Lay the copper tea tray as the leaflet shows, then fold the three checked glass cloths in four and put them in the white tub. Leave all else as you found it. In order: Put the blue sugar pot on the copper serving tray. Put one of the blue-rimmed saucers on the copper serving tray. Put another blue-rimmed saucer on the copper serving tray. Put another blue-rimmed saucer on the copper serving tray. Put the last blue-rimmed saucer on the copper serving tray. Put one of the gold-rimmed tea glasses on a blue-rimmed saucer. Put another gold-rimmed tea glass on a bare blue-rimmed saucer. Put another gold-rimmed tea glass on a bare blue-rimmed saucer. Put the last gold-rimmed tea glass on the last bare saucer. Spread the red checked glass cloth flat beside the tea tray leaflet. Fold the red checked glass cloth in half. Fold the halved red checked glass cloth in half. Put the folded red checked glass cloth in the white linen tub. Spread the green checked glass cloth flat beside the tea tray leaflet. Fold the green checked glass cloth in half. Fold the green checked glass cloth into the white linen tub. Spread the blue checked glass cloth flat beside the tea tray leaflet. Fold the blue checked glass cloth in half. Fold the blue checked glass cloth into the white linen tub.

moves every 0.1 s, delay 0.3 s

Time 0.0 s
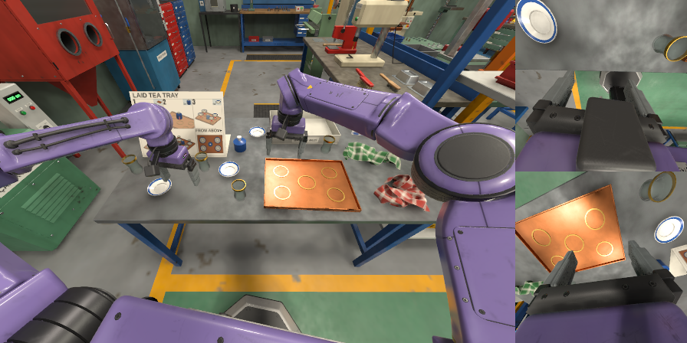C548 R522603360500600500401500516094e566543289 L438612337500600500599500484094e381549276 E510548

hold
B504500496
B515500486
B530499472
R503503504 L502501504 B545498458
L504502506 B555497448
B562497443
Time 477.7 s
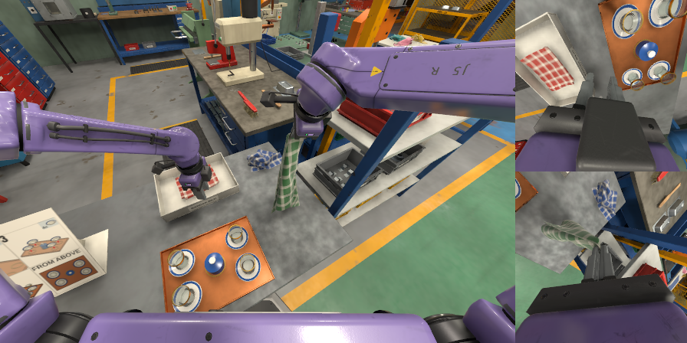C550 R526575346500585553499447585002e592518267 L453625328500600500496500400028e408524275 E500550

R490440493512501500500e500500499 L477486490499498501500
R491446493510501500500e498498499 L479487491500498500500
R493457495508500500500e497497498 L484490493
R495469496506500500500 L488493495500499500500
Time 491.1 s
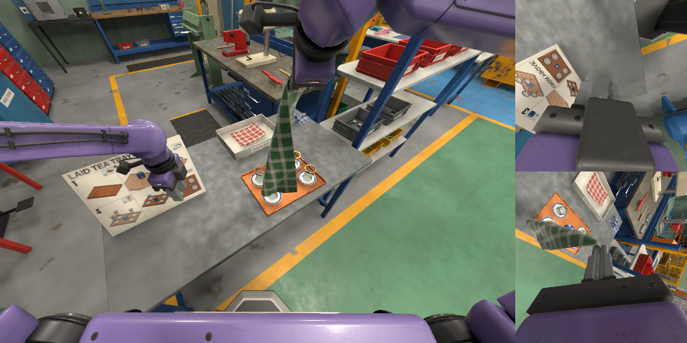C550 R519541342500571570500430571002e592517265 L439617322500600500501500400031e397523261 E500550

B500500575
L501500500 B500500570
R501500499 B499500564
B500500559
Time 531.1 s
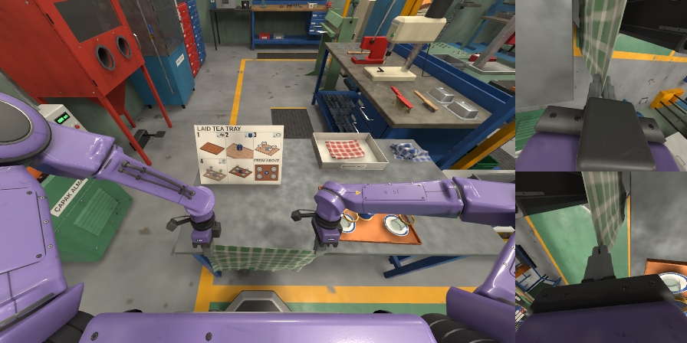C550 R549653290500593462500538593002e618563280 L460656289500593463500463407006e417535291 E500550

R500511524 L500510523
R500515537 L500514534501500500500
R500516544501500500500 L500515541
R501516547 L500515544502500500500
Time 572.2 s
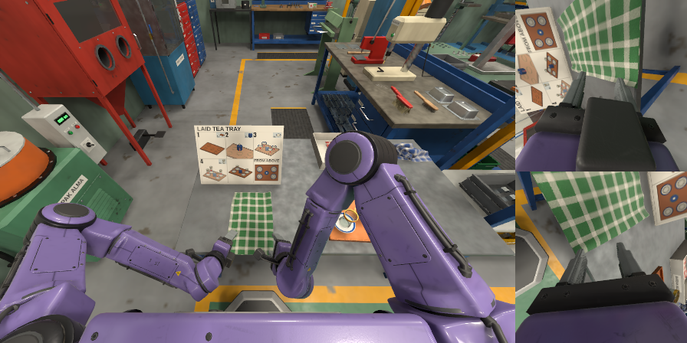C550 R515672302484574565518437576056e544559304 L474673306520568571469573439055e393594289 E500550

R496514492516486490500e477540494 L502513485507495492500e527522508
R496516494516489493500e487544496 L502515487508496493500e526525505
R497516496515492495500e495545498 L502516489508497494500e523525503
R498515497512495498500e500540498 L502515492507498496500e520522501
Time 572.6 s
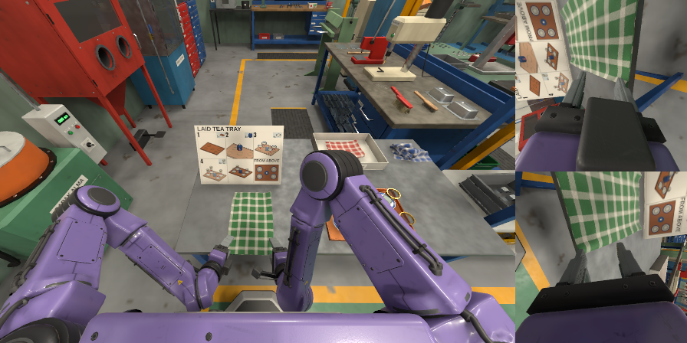C550 R514675300482566573500426567056e533568302 L472675303520562576478579442055e403594296 E500550

R499512498509497500500e501531498 L502512495505499497500e515517500
L501508497
hold
R500501500501500500500
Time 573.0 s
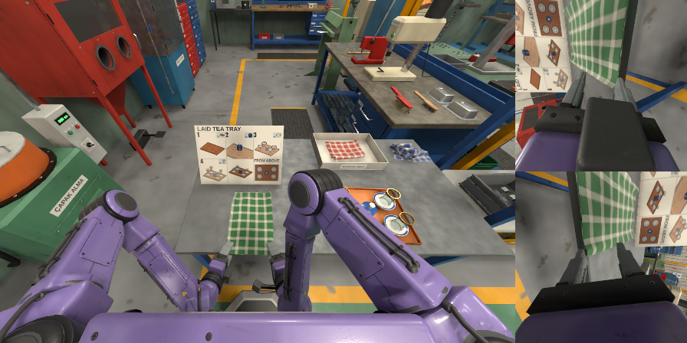C550 R513680298477555580487417554056e530581301 L472680299520554582486584448055e410601297 E500550

hold
hold
R500505499e503507500 L500505499
R500510497e506513500 L500510498e510505501
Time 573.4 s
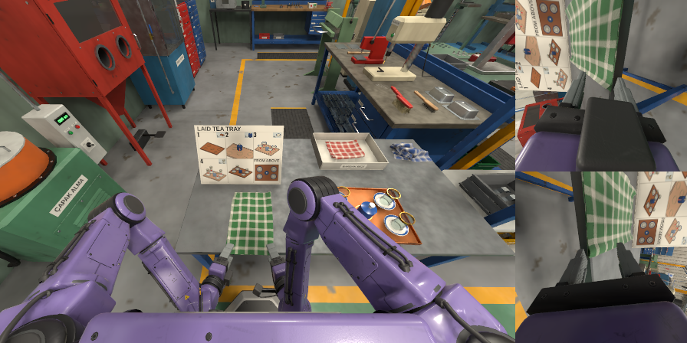C550 R512682298476550583486414548056e530586301 L473682298521550584488586451055e412603297 E500550

R500517496e511521501 L500517497e517508503
R501521497e516526501 L500521497e523509504
R501523500e518526502 L500523499e524508504
R501522502e519523501 L500521502e523506504
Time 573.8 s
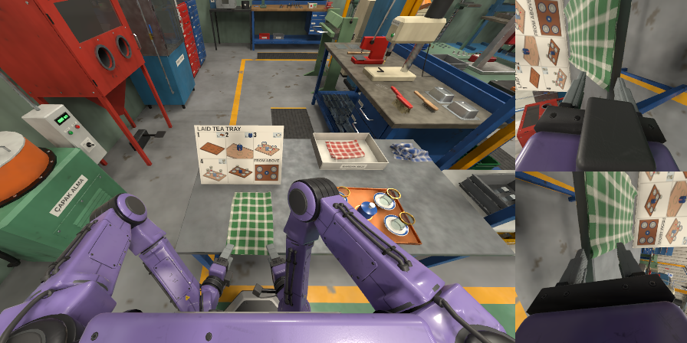C550 R512684298476550583486413548056e531587301 L473684298521550584488586451055e413604297 E500550

R501519504e519520501 L500519505e521504504
R500516504e518516501 L500515505e519502504
R500511503e516513502 L500511503e516501503
R500506501e514509501 Le513500503
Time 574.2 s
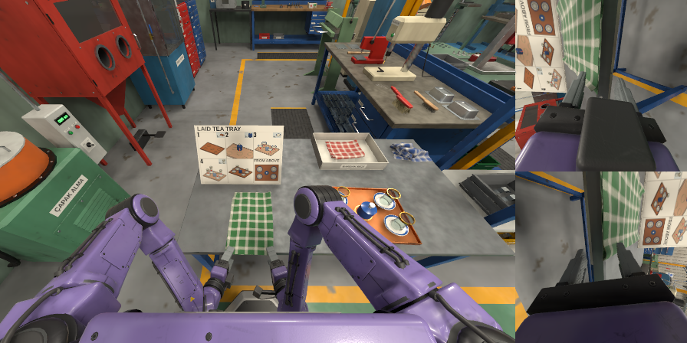C550 R512690298476550583486413548056e535595301 L472690297521550584488586451055e420606299 E500550

R500503497e511508501 L500503497e511500502
R500501494e510508500 L500502494e510501501
R500501492e509508499 L500502492e510503501
R500501491e508508499 L499502491e510503500
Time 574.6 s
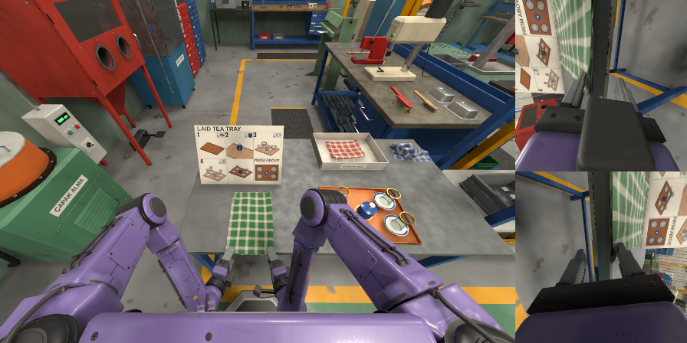C550 R512693299476550583486413548056e540599301 L473693298521550584488587451055e425607300 E500550

R500501491e508508499 L499502491e510503500
R500501492e509508499 L499501492e510502501
hold
hold
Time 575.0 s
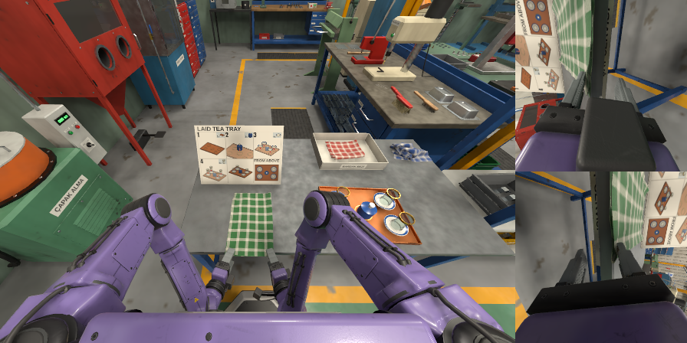C550 R512694297476550583486413548056e543601302 L473693297521550584488587452055e427607300 E500550

hold
hold
R500498500 L500498500e504496502
R499494502 L501494501e507492504
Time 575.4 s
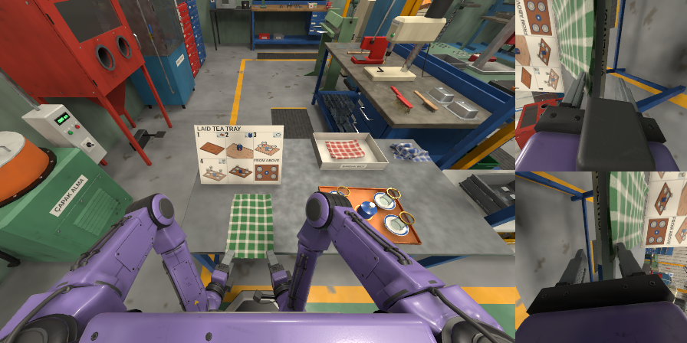C550 R512693295476549583486413548056e545603301 L473693295521550584488587452055e430607300 E500550

R498489504 L501489503e512486507
R498485505 L502485505e515481509
R498484505 L502484505e516480509
R498485504 L502485505e514482507
Le509489504
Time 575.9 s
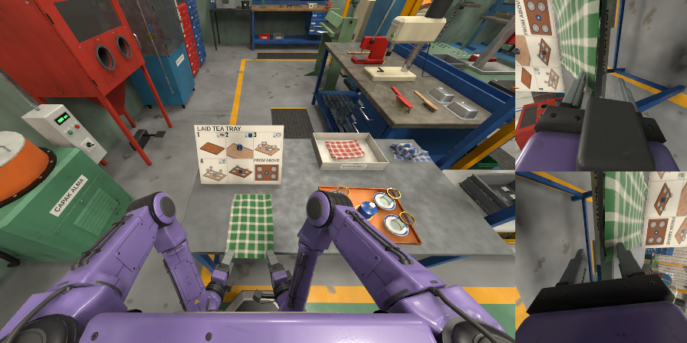C550 R512692295476550583486413548056e545602302 L473692295521550584488586451055e431606301 E500550

R499494502 L501494502
hold
hold
hold
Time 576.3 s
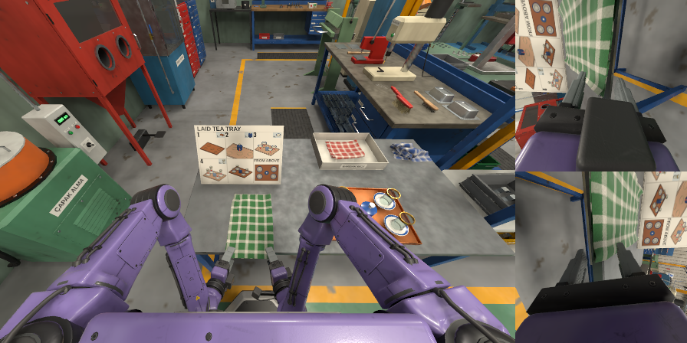C550 R511688297476550583486414548056e546598303 L473688297521551584488586451055e435600304 E500550

hold
R500500500500500500460 L500500500500500500460
R500500500500500500460 L500500500500500500460
R500500500500500500460 L500500500500500500460
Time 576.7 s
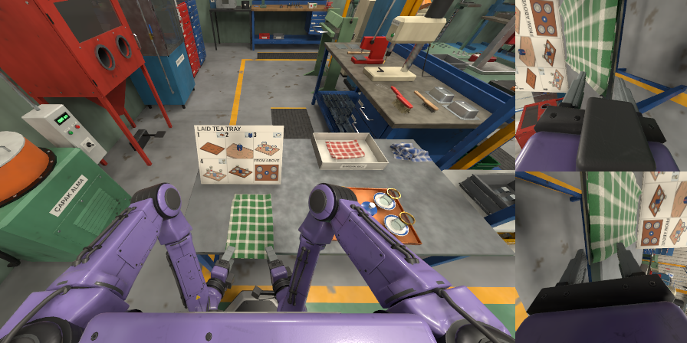C550 R511687297476550583486414548056e546597304 L473687297521551584488586451055e436600304 E500550

R500500500500500500478
hold
hold
hold
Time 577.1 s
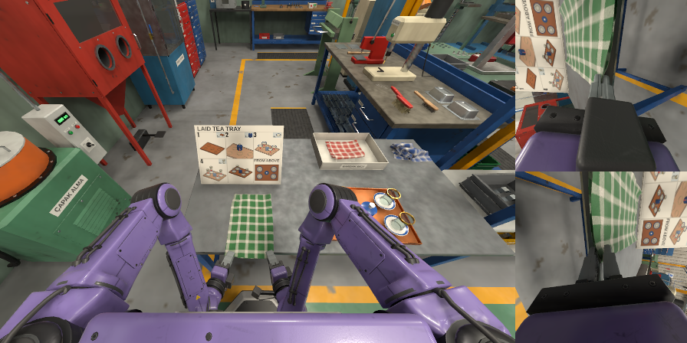C550 R511687297476550583486414548004e546597304 L473687297521550584488586451003e436600304 E500550

hold
R500499501497500500500 L500498502498500501500
R501495503495500500500 L500495504495500501500
R501488507490500501500 L501488507491500502500
R503481511487500501500 L502481511487499503500
R504473515483499503500 L504472515483499505500
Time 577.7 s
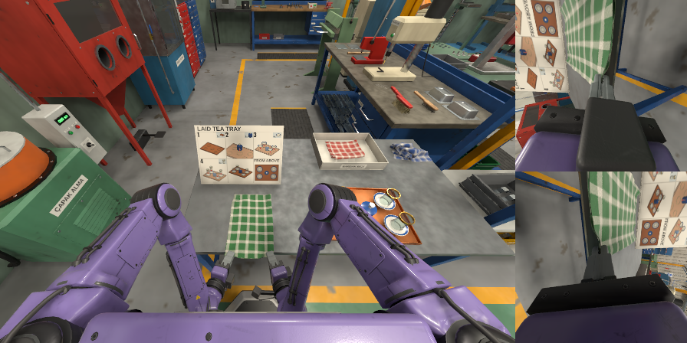C550 R511687297476550583487413548003e546597304 L473687297521550584488586451003e436600304 E500550

R506467518480499503500 L505466518480498506500
R508462520478499505500 L507462520478498507500
R509459521477499505500 L509460520477498507500
R510457521477499505500 L511459520477499507500
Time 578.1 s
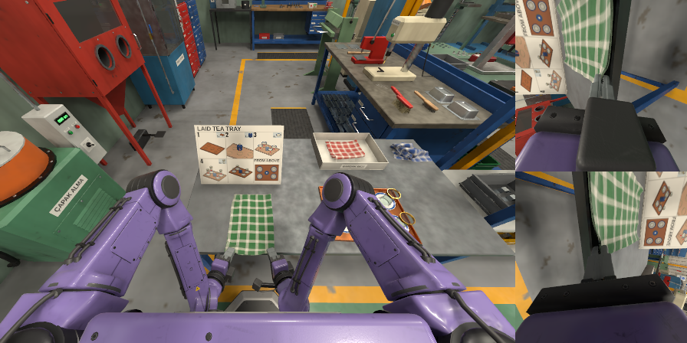C550 R512682300476559577487419558003e556590307 L474682300519560578486580442003e439587307 E500550

R510456521478499505500 L511457520478499506500
R509455520480499504500 L511455519480499505500
R509453519483499503500 L510454519482498503500
R508452518485499502500 L509452518484498502500
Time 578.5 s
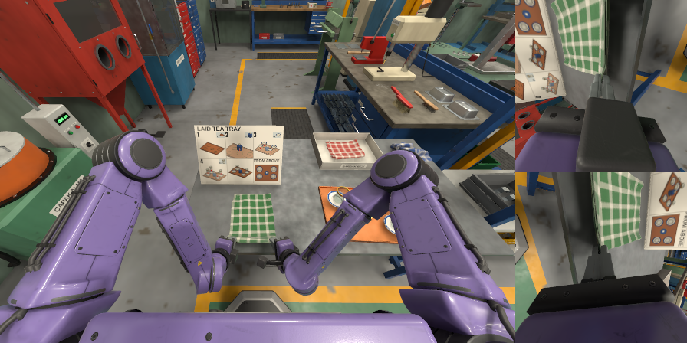C550 R515671306473574562489434574003e579572306 L476671306513577563482564426003e440557305 E500550

R508451518486499501500 L509452518486498500500
R507452518487499501500 L508451518487498500500
R507452518488499500500 L508451518488498500500e514453449
R507452518489499500500 L509451519489498499500e490469464
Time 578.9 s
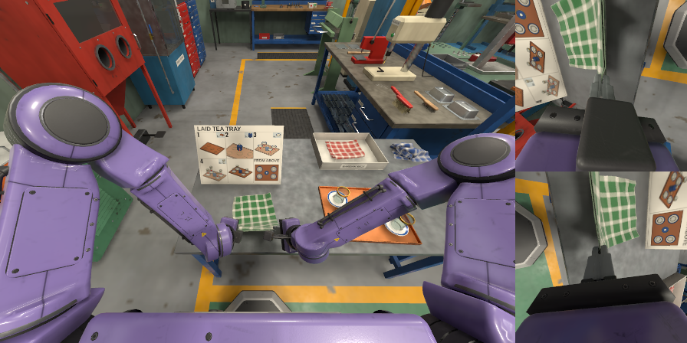C550 R517658312469583547490449585003e595555297 L479658312508588547481548414003e438534294 E500550

R507450519489500500500e493451464 L510450520490498499500e463487482
R505449519490500500500 L508450519490498498500
R502448519490500500500 L504450517489499498500
R500448516491500499500 L501450514490499497500
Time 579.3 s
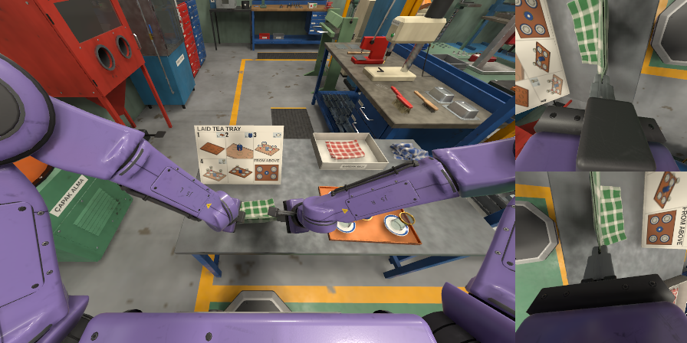C550 R519644317468588535489460591003e597538286 L481643317507593536482536409003e441519279 E500550

R500448513492499498500 L500449512491500496500
R499448511493499498500 L500448512493500496500
R498448511494499498500 L499448512494500495500
R497448511494499498500 L497448512494500495500
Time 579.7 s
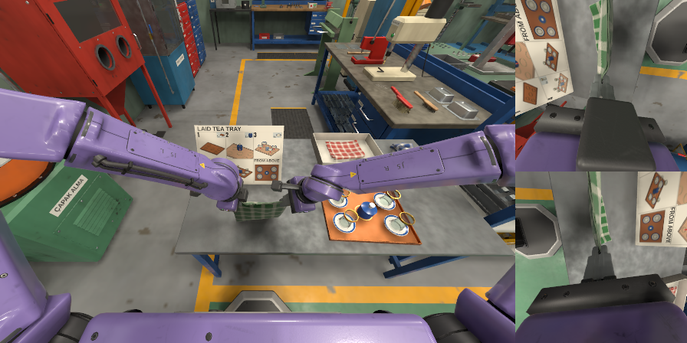C550 R521628323469591527489469594003e599530277 L483628323508596527484528405003e425519277 E500550

R496448511494499497500 L497448512494500495500e475506492
R497447511494500497500 L497448512494500495500e480505493
R497447511494500497500 L498448512495500495500e485504494
R497451511495500497500 L497451511495499496500e489502495
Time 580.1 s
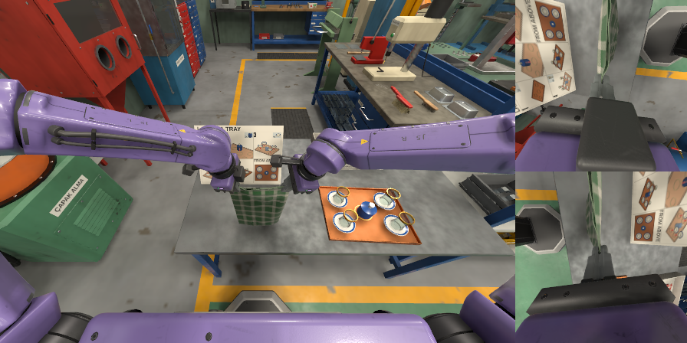C550 R521613327471593521488475596003e602529274 L482613327513597520486522404003e413521274 E500550

R498456510496499497500 L498456510496499496500
R498465508497499498500 L498465508
R498474506497500499500 L499474506498500498500
R499484503498500499500 L499484504
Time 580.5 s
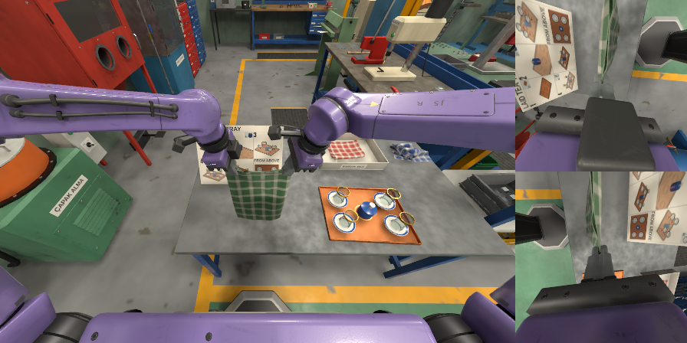C550 R520597330474595515487481597003e600526272 L482597330518597515487518402003e408522272 E500550

L500491502499500499500
hold
R500499500 L500499500
hold
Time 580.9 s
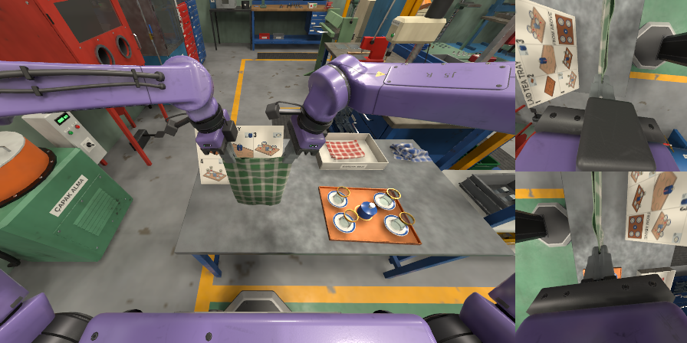C550 R519588332476596512486484598003e597525272 L481588332520597513488515402003e407522271 E500550

hold
hold
hold
hold
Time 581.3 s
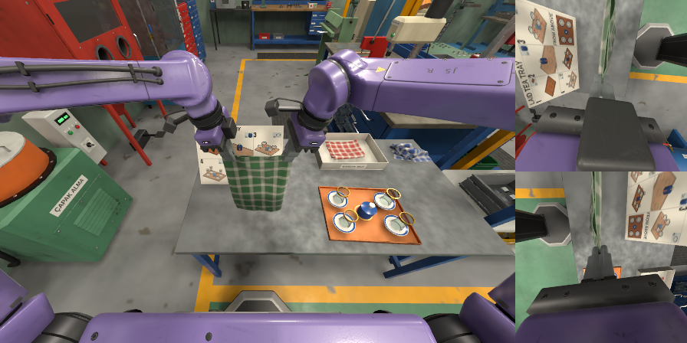C550 R519587333476596512486485598003e596524273 L481587333521597512488515402003e407522271 E500550

hold
hold
hold
hold
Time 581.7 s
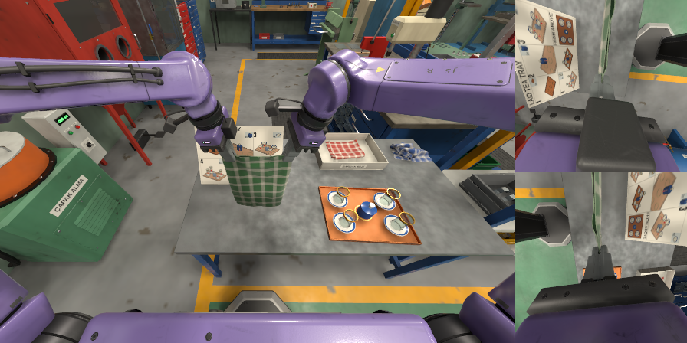C550 R519587333476596512486485598003e596524273 L481587333521597512488515402003e407522271 E500550

hold
hold
hold
hold
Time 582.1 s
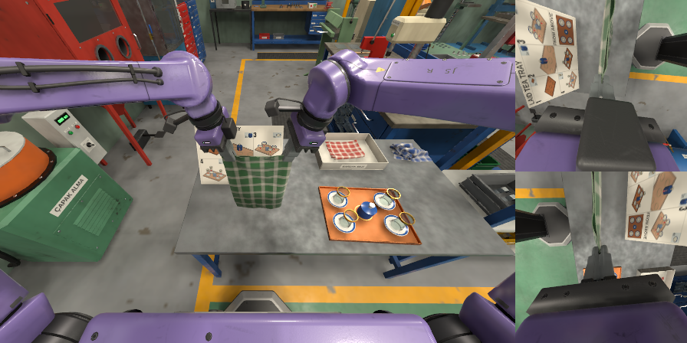C550 R519587333476596512486485598003e596524273 L481587333521597512488515402003e407522271 E500550

hold
hold
hold
hold
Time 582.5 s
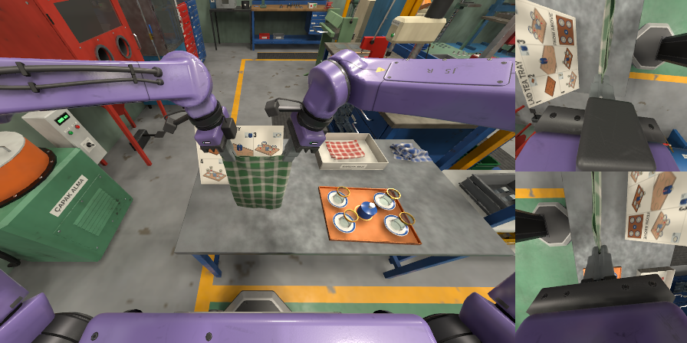C550 R519587333476596512486485598003e596524273 L481587333521597512488515402003e407522271 E500550

hold
hold
hold
hold
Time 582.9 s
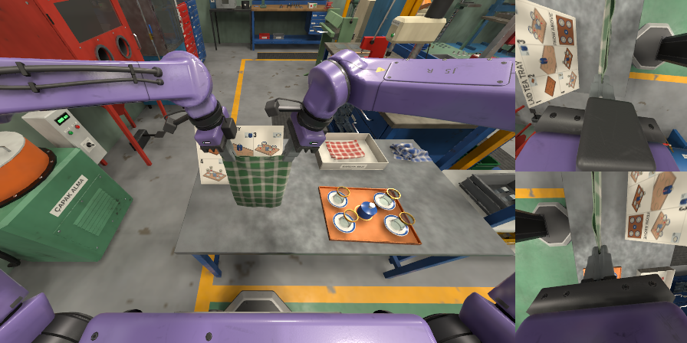C550 R519587333476596512486485598003e596524273 L481587333521597512488515402003e407522271 E500550

hold
hold
B500500497
B500500490
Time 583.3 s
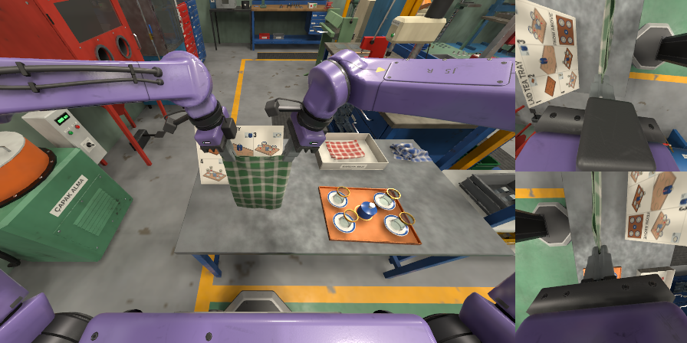C550 R519587333476596512486485598003e596524273 L481587333521597512488515402003e407522271 E500550

B500500481
B500500472
R502500500 L502500500 B500500465
B500500457
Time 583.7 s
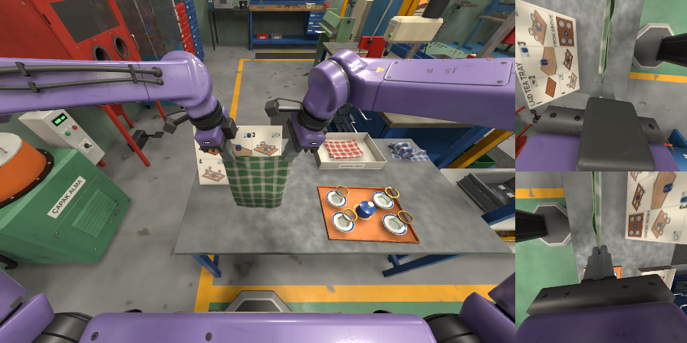C550 R519587333476596512486485598003e596524273 L481587333521597512488515402003e407522270 E500550

B500500450
R501500499 B500500443
L501499500 B500500437
R501500499500501500500 B500500431
